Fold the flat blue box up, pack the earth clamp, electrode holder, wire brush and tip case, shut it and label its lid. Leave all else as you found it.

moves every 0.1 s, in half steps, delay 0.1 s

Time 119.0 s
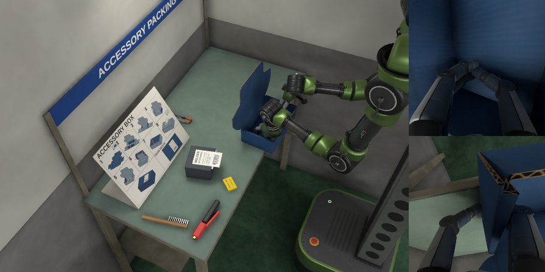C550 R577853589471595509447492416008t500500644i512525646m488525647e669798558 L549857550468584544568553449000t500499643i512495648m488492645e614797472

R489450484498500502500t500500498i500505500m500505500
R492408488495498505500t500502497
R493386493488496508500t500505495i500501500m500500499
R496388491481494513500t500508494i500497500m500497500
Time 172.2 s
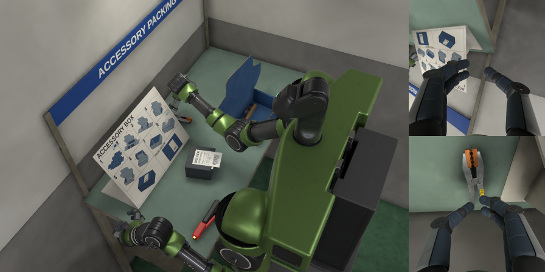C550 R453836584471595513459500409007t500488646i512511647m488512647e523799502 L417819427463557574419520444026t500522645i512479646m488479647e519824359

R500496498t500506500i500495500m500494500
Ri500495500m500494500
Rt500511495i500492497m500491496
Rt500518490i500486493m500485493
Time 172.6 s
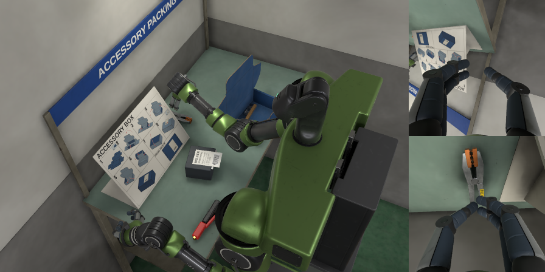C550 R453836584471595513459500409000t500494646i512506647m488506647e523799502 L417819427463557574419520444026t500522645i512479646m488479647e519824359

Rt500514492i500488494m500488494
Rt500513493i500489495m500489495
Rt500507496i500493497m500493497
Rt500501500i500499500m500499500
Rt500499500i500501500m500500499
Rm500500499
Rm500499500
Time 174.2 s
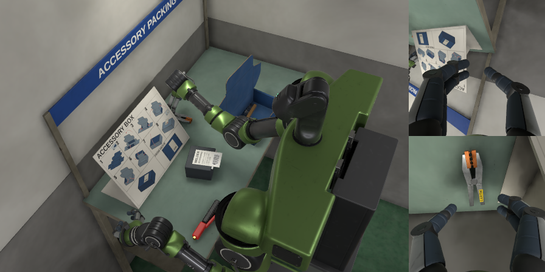C550 R453835584474596508460497408075t500453645i512545646m488546647e522797504 L417819427463557574419520444026t500522645i512479646m488479647e519824359

R500494498494498497500
hold
R500496498498500500500
R502496498498500500500
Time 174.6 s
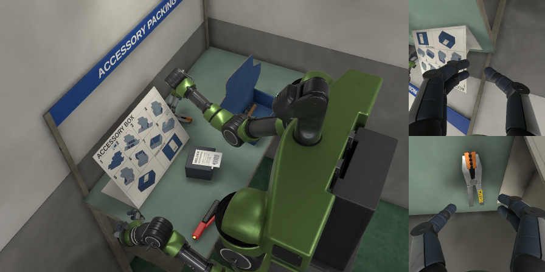C550 R453835584476597505460495408076t500453645i512546646m488546647e521795505 L417819427463557574419520444026t500522645i512479646m488479647e519824359

hold
hold
hold
R500536498t500505500i500495500m500495500
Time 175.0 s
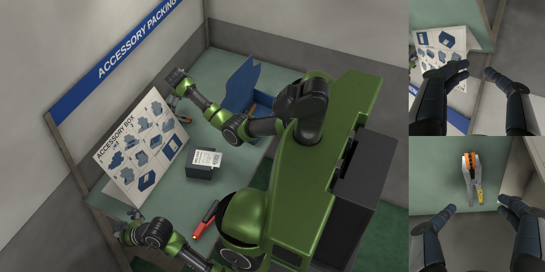C550 R453834584476597505460495408076t500453645i512546646m488546647e521795506 L417819427463557574419520444026t500522645i512479646m488479647e519824359

R500572500500498500500
R502592498t500505500i500495500m500495500
R502586500t500505500i500495500m500495500
R502574498t500505500i500495500m500495500
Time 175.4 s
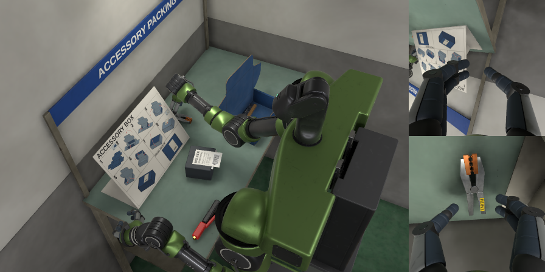C550 R453848584476597504461494408065t500458645i512540646m488540647e522796505 L417819427463557574419520444026t500522645i512479646m488479647e519824359

R503562496t500505500i500495500m500495500
R503538496502500500500t500505500i500495500m500495500
Rt500505500i500495500m500495500
R500504498t500505500i500495500m500495500
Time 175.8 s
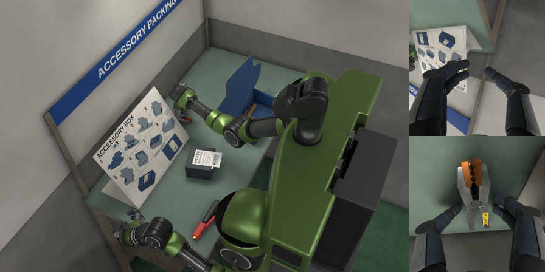C550 R453855585476597505461495408054t500464645i512535647m488535647e522796505 L417819426463557574419520444026t500522645i512479646m488479647e519824359

Rt500505500i500495500m500495500
Rt500505500i500495500m500495500
Rt500505500i500495500m500495500
Rt500505500i500495500m500495500
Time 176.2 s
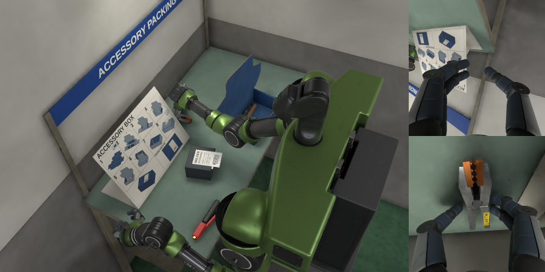C550 R453855585476597506461496408047t500466645i512530647m488529647e522796505 L417819427463557574419520444026t500522645i512479646m488479647e519824359

Rt500505500i500495500m500495500
Rt500501500i500495500m500500499
Rt500499500i500495500m500501500
R503504496i500495500
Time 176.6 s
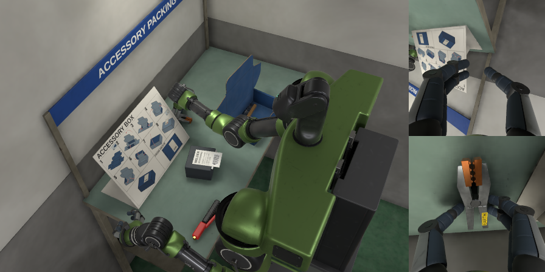C550 R453855585476597505461496408043t500467646i512527647m488527646e522796505 L417819426463557574419520444026t500522645i512479646m488479647e519824359

Ri500495500
Ri500494500
hold
Ri500494500
R502502498i500493500
R502492500i500493499
R502476500i500493499
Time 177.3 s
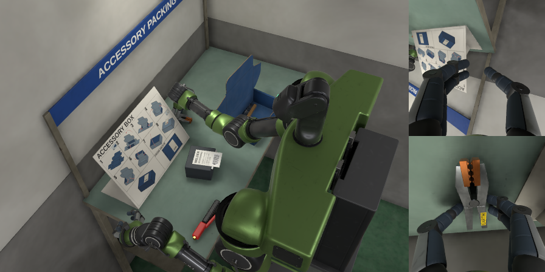C550 R453855584476597505461495408042t500466646i512523648m488528647e522796505 L417819426463557574419520444026t500522645i512479646m488479647e519824359

R502448500t500501500i500497499m500499500
R502422498t500512497i500491497m500491498
R503410496t500524493i500483494m500482495
R503412496t500530489i500478491m500476492
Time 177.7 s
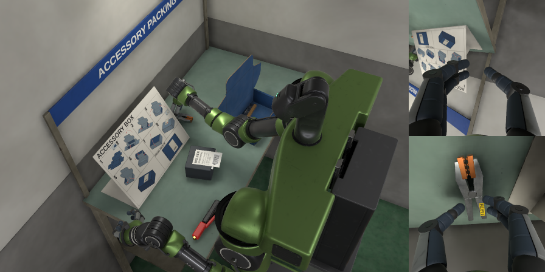C550 R453845584476597505461495408022t500477643i512513645m488520645e522796505 L417819427463557574419520444026t500522645i512479646m488479647e519824359

R500438498t500497502i500502502m500501501
Rt500494506i500504505m500503504
Rt500492507i500506506m500504505
Ri500499502m500499502
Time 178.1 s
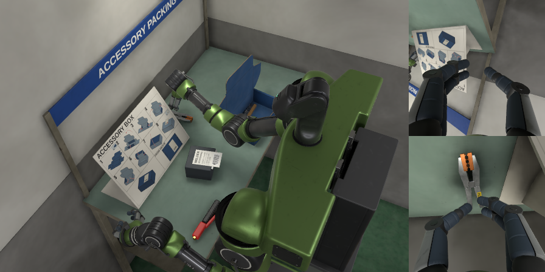C550 R453837584476597505461495408015t500481645i512510646m488516646e521796505 L417819427463557574419520444026t500522645i512479646m488479647e519824359

R502496498t500504500i500495500m500496500
Rt500505500i500494500m500495500
Rt500505500m500495500
Rt500505500m500495500
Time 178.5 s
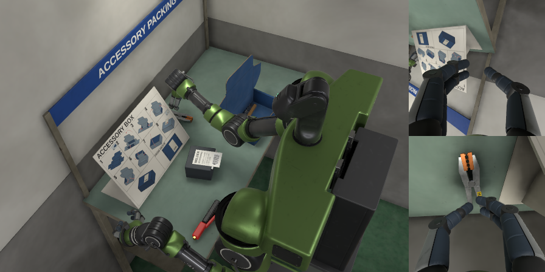C550 R453837584476597505461495408005t500486645i512505647m488511647e521796505 L417819426463557574419520444026t500522645i512479646m488479647e519824359

Rt500505500m500495500
R500500498t500496500i500511500m500506500
R502504498500498500500t500486500i500520500m500516500
R502510500t500478500i500521500m500523500
